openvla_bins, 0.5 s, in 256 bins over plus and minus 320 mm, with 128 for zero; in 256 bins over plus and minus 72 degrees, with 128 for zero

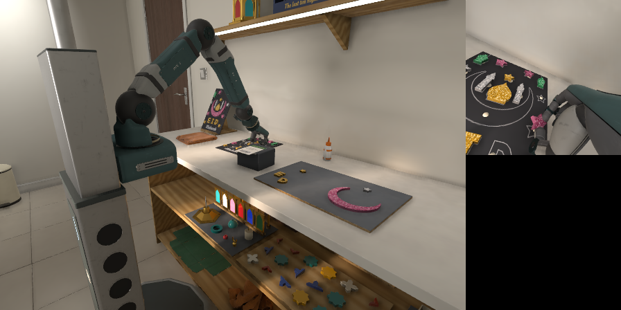R 127 -39 1238, -9 85 52, 90 -16 40, 6, tips 18 32 107, 18 60 108, 7 44 66. Base. Camera 379, -2 -95 -32

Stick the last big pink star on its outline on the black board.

128 131 129 126 126 127 5 128 128 128 128 128 128 128 128 128 128 128 128
